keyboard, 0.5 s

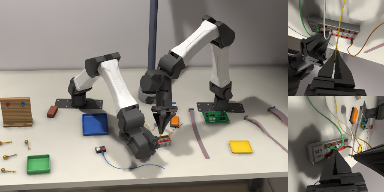R 74 1129 1401, 61 65 45, 53 -76 38, 0. L 111 1080 1397, 5 81 -58, 97 9 22, 5. Camera 1160, 3 55 83, 100 -5 0

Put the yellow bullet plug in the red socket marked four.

L> a13 r9 s12 k4 e18 x5
